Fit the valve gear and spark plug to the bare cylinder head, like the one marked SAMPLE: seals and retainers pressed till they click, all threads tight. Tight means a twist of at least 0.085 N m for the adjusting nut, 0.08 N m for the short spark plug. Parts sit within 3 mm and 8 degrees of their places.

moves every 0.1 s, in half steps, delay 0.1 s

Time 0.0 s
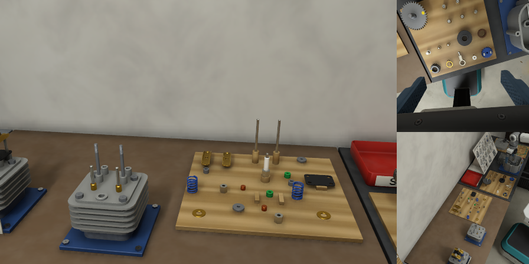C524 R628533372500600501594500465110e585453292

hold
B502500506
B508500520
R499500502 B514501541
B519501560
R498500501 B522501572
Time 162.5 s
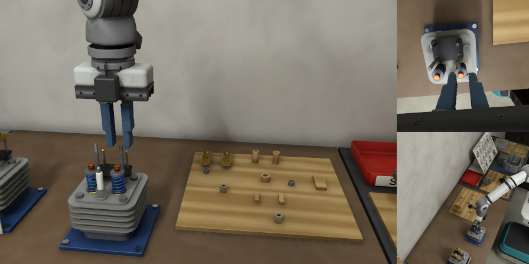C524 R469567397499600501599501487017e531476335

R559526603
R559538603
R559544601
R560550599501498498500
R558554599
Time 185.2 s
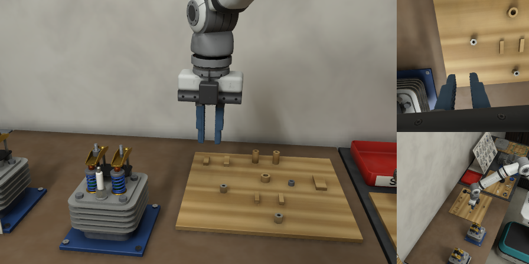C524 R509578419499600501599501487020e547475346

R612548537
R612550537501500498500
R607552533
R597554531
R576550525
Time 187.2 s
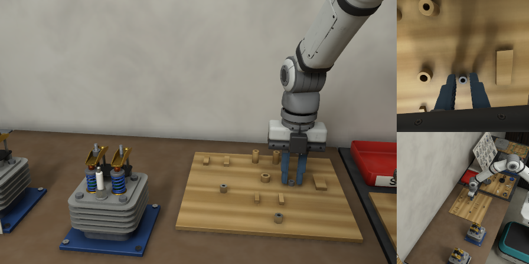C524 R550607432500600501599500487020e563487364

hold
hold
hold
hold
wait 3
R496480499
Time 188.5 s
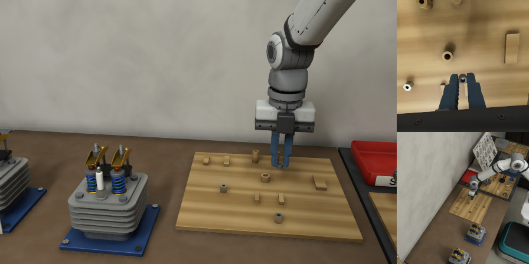C524 R540594428500600501599500487012e560480357

R395438459
R393442458
R392448456
R390450455
R387454457
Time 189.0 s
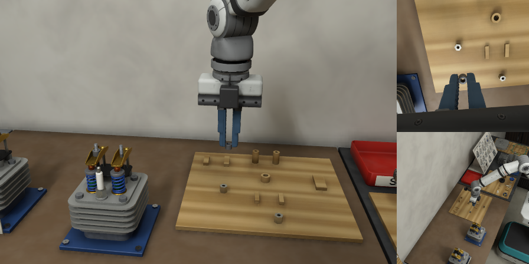C524 R512578417500600501599500487012e550474346

R387456457
R387462457
R387466457
R391472458
R401480461
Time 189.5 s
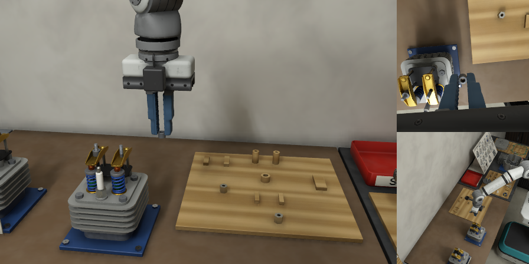C524 R482567406500600501599500487012e538474339

R427496470
R455508482
R481510493
hold
hold
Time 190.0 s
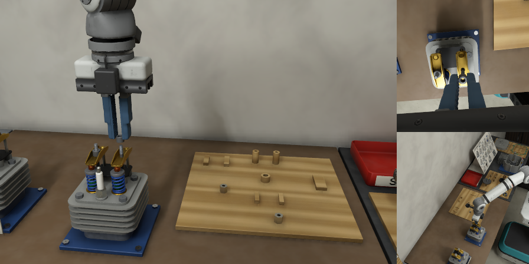C524 R468567400500600500599500487012e529478337

hold
R500504500
R500510500
R500512500
R500512500
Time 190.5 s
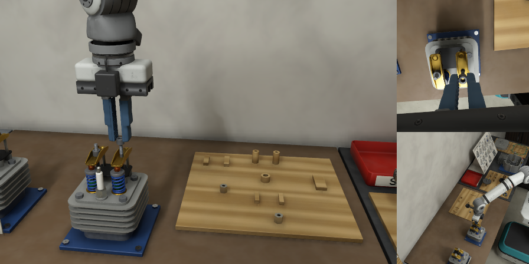C524 R468568400500600500599500487012e529478337

R500516500
R500522500
R500520500
R500514500
hold
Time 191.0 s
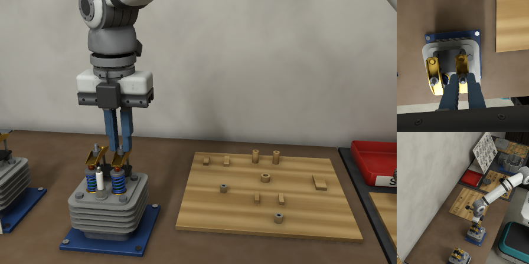C524 R468573400500600500599500487012e528479338

hold
hold
R500500500500500500510
R500500500500500500508
hold
hold
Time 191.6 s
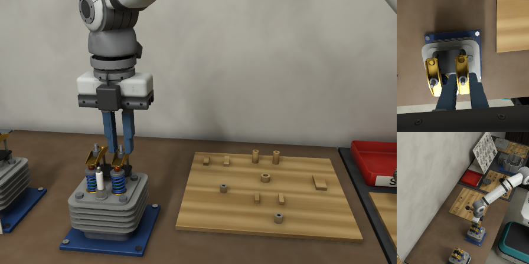C524 R468574400500600500599500487022e528480339

R502490501
R504476501
R516470509500496500500
R535476518500488500500
R556494532500468500500
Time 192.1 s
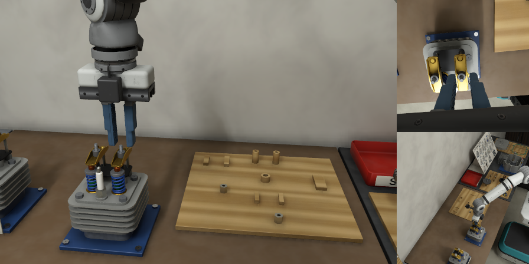C524 R469570401500600500599500488020e530478338

R576514541500444500500
R583534545500428500500
R579544544500418500500
R572548540500414500500
R571550538501414498500
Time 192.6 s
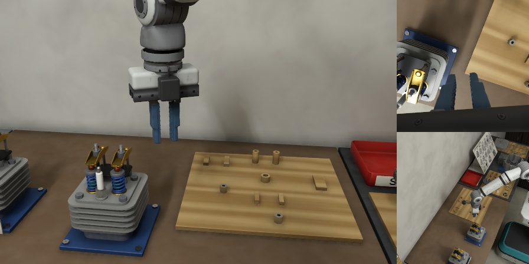C524 R488574411499600500592501539020e538477343

R571556538501416498500
R572564540500418500500
R570570540500434500500
R563572534500460500500
R547562525502482501500
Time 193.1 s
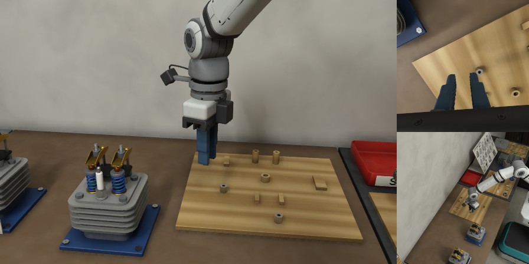C524 R507591422499600500542500591020e543482353

R527546514502494501500
R513526506
R504512501501500498500
hold
hold
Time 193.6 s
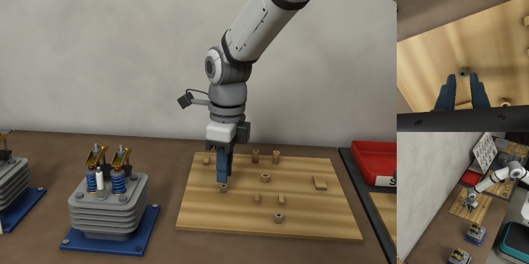C524 R514601426500600501535500594020e545487358

hold
R498514499
R498528499
R500532500
R500524500
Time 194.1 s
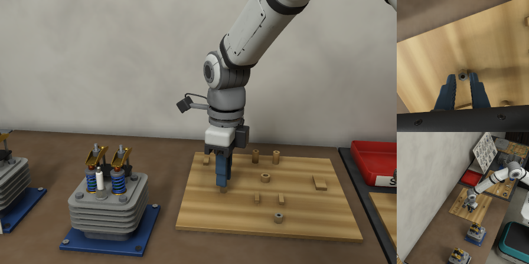C524 R514604426500600501535499594020e544488359

R501514498
hold
hold
R500498500500500500480
hold
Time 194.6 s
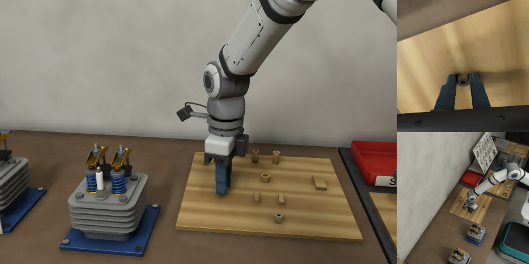C524 R514608425500600501535499594020e544490360

hold
hold
hold
hold
R498482499
R493462496500496500500
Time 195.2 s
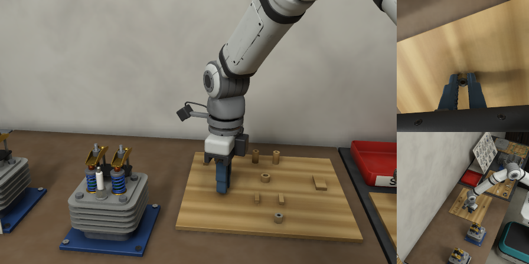C524 R514608426500600501535499594013e544490360

R476436489500478500500
R459422483500456500500
R448420478500434500500
R442430476500418500500
R442442476500412500500
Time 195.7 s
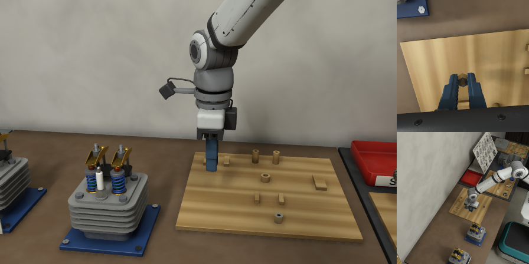C524 R506592422500600501505499600013e543483353

R444450476498410499500
R446454477498410499500
R446456477499410502500
R446458477499410502500
R445460475500410500500
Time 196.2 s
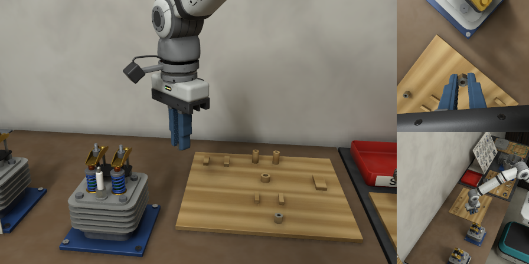C524 R491578416500600501430499571013e538479346

R439460473500410500500
R433460471500410500500
R422460466500412500500
R412464464500420500500
R412478464500450500500
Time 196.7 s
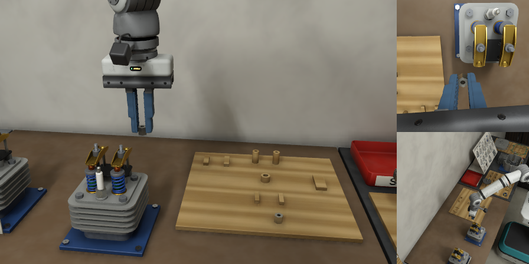C524 R474567408500600501400500496013e531480341

R424494467499480502500
R450512478
R476520489
R493516496
R498506499
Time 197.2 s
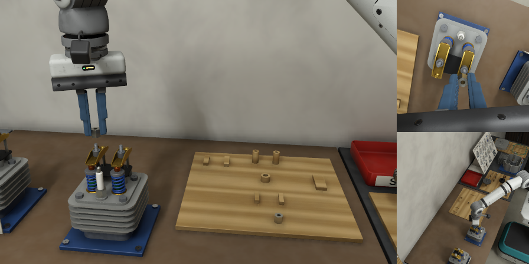C524 R457566401499600501404500473013e523484339

hold
hold
R500504500
R500510500
R500514500
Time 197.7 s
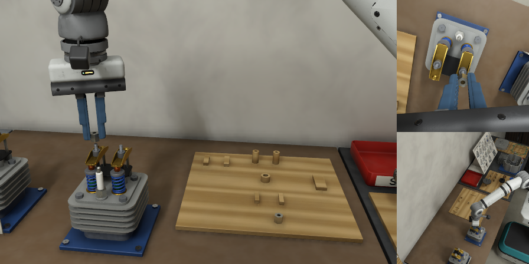C524 R457568401499600501404499474013e523485340

R500512500
R500510500
R500512500
hold
hold
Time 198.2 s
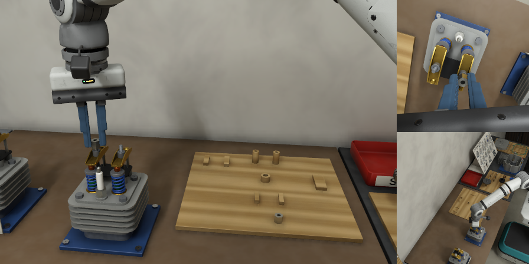C524 R457571401499600501404499474013e522486340

hold
R499500502500548500500
R499500502500594500500
R499500502500614500500
R499500502500616500500
R499500502500616500500
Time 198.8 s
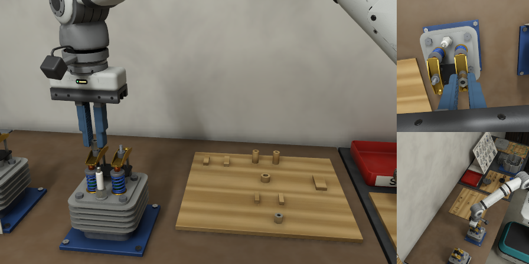C524 R457571401499600500404499527013e522486340

R499500502500616500500
R499500502500618500500
R501500502500618500500
R502500501500616500500
R502500501500616500500
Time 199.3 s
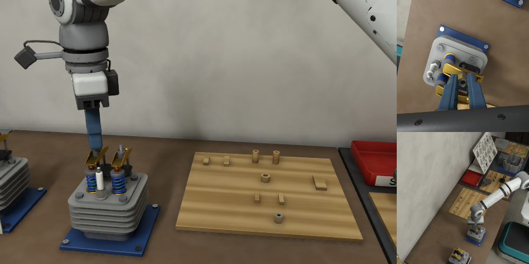C524 R457571401499600500478499597013e522486340

R502500501500616500500
R502500501500616500500
R502500501500616500500
R502500501500616500500
R502500501500616500500
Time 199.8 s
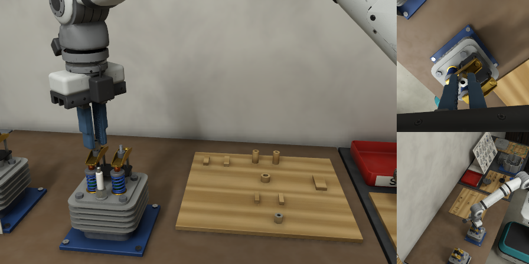C524 R457571401499600501575500567013e522486340

R500500500500616500500
R500500500500616500500
R500500500500616500500
R500500500500614500500
R500500500500614500500
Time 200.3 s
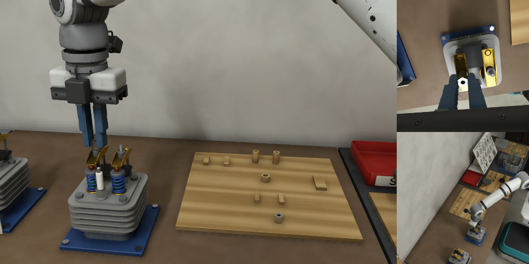C524 R457571401500600501594501467013e522486340

R500500500500616500500
R500500500500616500500
R500500500500616500500
R500500500500616500500
R500500500500616500500
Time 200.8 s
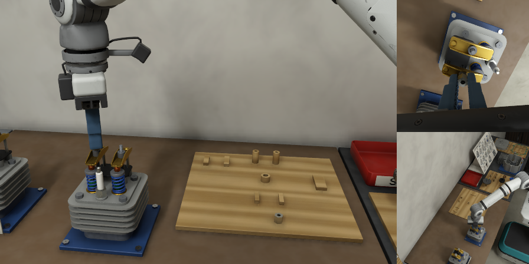C524 R457571401500600500517500401013e522486340

R500500500500608500500
R500500500500568500500
hold
R500500500500504500500
hold
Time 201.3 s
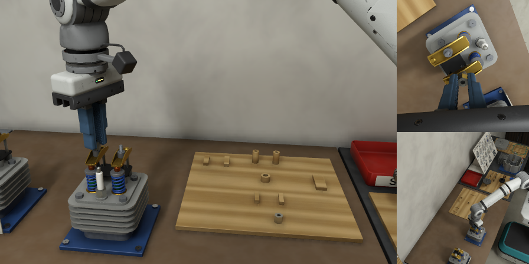C524 R457571401499600500447500415013e522486340

hold
R500500500500500500510
R500500500500500500506
hold
hold
R500500500500492500500
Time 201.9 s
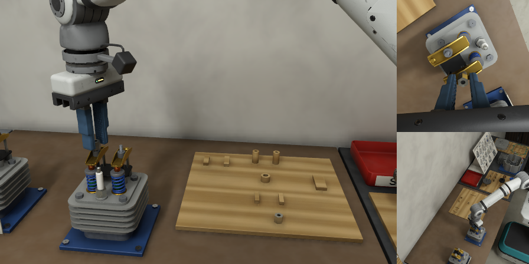C524 R457571401499600500447500415019e522486340

R500500500500452500500
R500500500500408500500
R500500500500386500500
R500498500500382500500
R500498500500382500500
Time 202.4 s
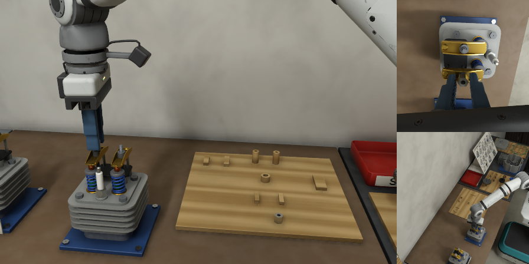C524 R457571401500600500511500401019e522486340

R500500500500382500500
R500500500500382500500
R500500500500382500500
R500500500500382500500
R500500500500382500500
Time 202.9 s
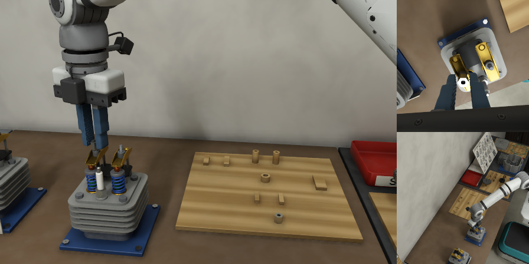C524 R457571401499600501593501463019e522486340

R500500500500382500500
R501498498498380499500
R501498498500380500500
R500500500500382500500
R500500500500382500500
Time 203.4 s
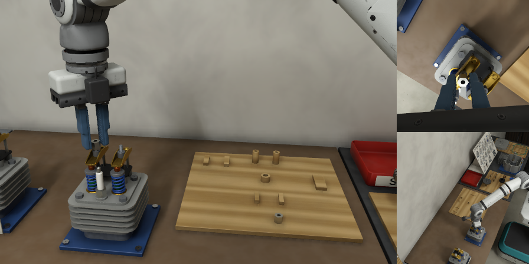C524 R457571401499600501575500566019e522486340

R500500500500382500500
R500500500500382500500
R502500501500382500500
R500500500500382500500
R500500500500382500500
